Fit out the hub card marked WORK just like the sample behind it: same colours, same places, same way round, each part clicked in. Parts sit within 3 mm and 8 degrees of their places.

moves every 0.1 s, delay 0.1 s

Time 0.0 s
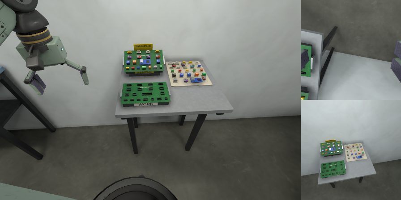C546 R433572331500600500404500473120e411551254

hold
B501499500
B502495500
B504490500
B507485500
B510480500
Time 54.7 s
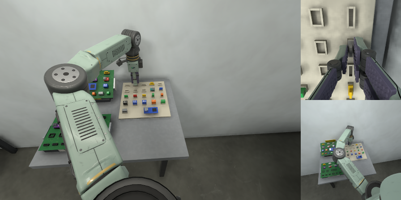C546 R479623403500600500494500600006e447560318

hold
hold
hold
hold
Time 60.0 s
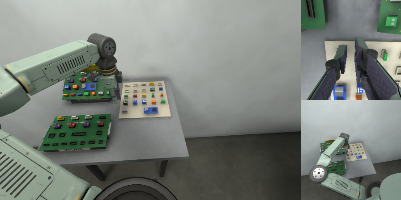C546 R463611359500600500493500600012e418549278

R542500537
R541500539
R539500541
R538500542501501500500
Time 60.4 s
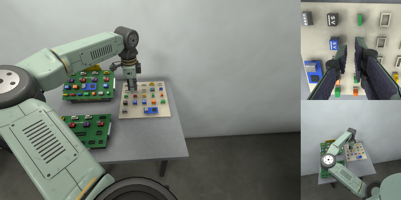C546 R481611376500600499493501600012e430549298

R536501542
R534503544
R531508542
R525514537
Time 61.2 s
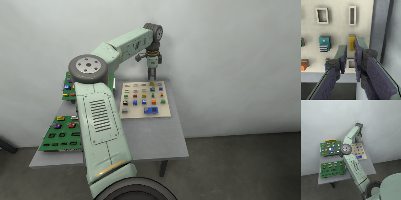C546 R503617404500600499494501600012e460557325

hold
hold
hold
R500507500
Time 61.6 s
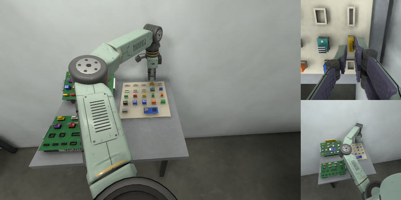C546 R503618404500600500494500600012e460557325

R500513500
R499513500
R499508500
R500503500
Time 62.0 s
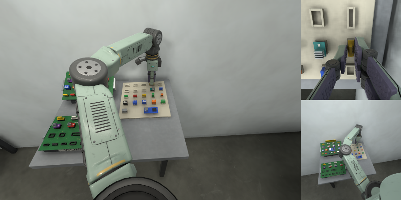C546 R503622404500600500493500600012e459559325

hold
R500500500500500500488
R500500500
hold
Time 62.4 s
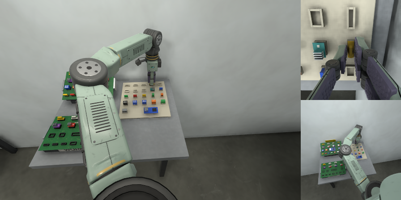C546 R503623404500600500493500600012e459559325

hold
hold
hold
hold
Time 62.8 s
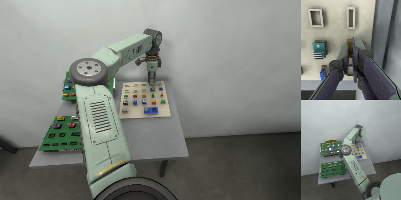C546 R503623404500600500493500600004e459559325

hold
R500499500
R500493500
R499485499
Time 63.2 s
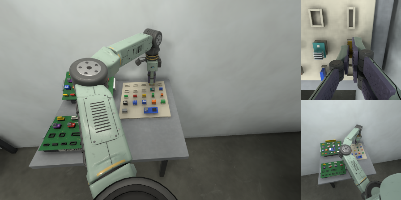C546 R503623404500600500493500600004e459559325

R495474494
R489467487
R479472476
R470483466
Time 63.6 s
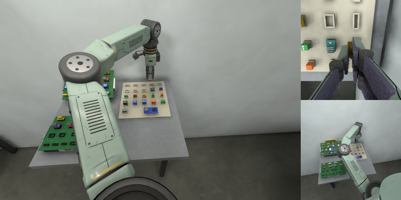C546 R499611400500600501494499600004e457554322

R464492460e455493466
R462497457e456496463
R462500456
R462501456
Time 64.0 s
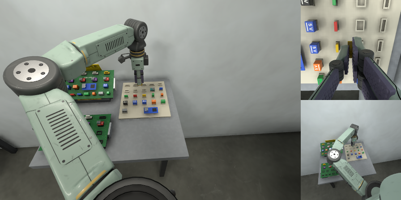C546 R484608383500600501494499600004e439549308

R463501458
R462501457
R463501457
R463501457
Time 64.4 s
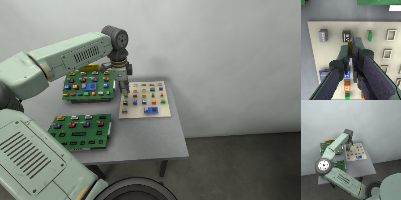C546 R469608364500600501493499600004e424547288

R463501458
R463502459
R467508462e485508456
R475512471
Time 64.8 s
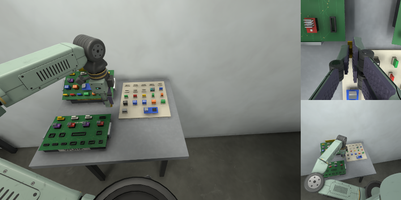C546 R453609346500600501493499600004e415547266

R484513482499499500500
R492510492
R498505498
hold
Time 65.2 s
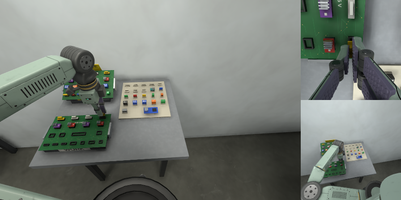C546 R448613339500600500493500600004e412550256

hold
R499502500
R499505500500501500500
R499507500
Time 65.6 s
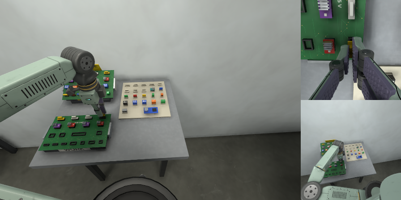C546 R447614339500600500493500600004e412550256

R500508500
R500509500
R500508500
R500503500
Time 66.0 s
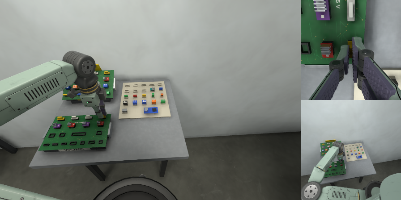C546 R447617340500600500493500600004e412552256

R500500500
hold
hold
R500500500500500500514
R500500500500500500506
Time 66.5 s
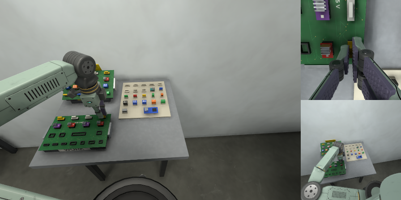C546 R447617340500600500493500600004e412552256

hold
hold
R500496500
R500490500
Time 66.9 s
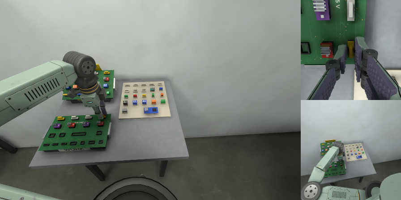C546 R447617339500600500493500600012e412552256

R503486502
R508486506
R517490513500500500512
R528495521
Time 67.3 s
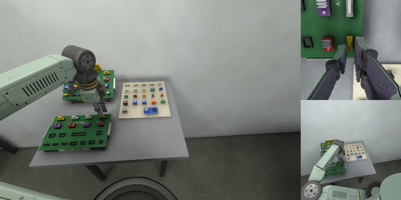C546 R449612341500600500493500600012e413549258

R536499527
R539500529
R539501529e515501542
R539503529
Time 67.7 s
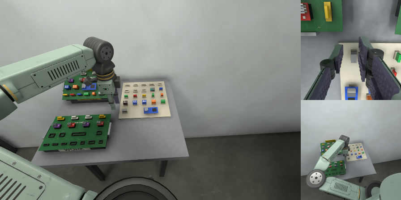C546 R463611351500600500494500600024e417547273

R537508527
R531514523
R522515516
R511512508
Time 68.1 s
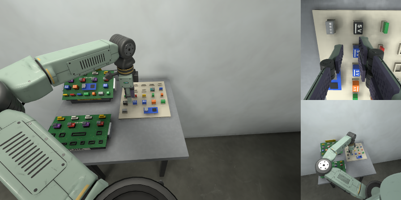C546 R477613362500600500494500600024e425549290

R503506503
hold
hold
hold
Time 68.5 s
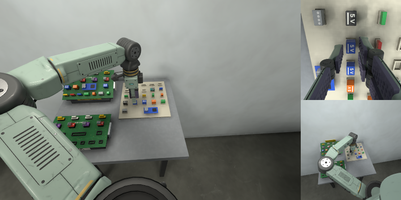C546 R481618365500600500493500600024e426550294

R501508500
R501515500
R500514500
R500507500500500500476
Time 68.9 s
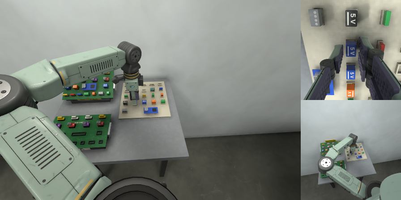C546 R481622365500600500493500600024e426551294

R500503500
hold
hold
hold
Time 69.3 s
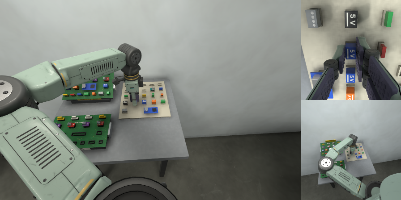C546 R481623365500600500493500600016e426552294

hold
hold
hold
R500499500
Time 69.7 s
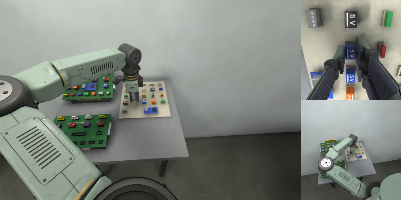C546 R481623365500600500493500600015e426552294

R500493500
R499485499
R493474496
R485468491
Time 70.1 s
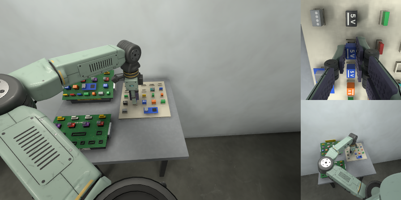C546 R481619365500600500494500600015e426551294

R471472483
R460483475e480497461
R450492470e476503453
R447498469
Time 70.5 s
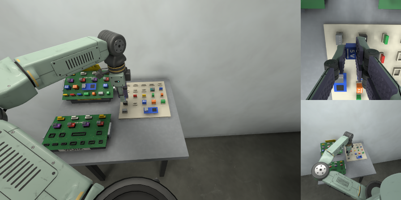C546 R467608356500600501493499600015e421546282

R446501468
R445501467
R445500467500500500500
R446500468
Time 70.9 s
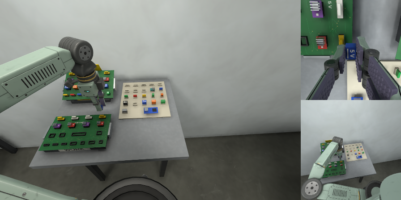C546 R447608344500600501493499600015e413548260

R446500468e495510456
R446500468
R446501468
R447502469
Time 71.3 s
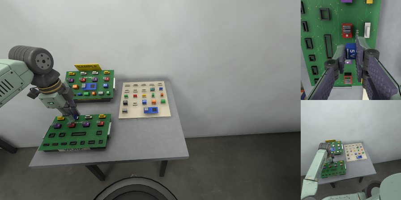C546 R421608328501600501493499600015e411552240

R455508473
R466512479
R479512488
R491509495
